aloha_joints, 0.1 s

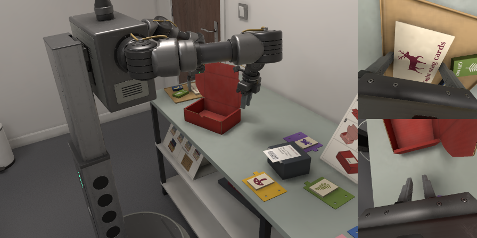R joints 90 25 -103 91 -70 7 48, 541 -160 155, -5 16 -99, 95 31 0, 24. L joints 79 22 -123 39 -58 17 17, 642 389 18, 1 5 -100, -99 16 0, 110. Torso joints 806. Base. Camera -273 -1158 809, 39 78 -48, 87 -48 -8
[1.380, 0.377, -2.142, 0.682, -1.013, 0.302, 0.300, 1.00, 1.577, 0.445, -1.789, 1.587, -1.227, 0.116, 0.831, 0.22, 0.806, 0.000, 0.000, 0.000]

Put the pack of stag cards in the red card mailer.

[1.380, 0.376, -2.143, 0.679, -1.013, 0.303, 0.299, 1.00, 1.577, 0.445, -1.789, 1.588, -1.226, 0.115, 0.831, 0.22, 0.806, 0.000, 0.000, 0.000]
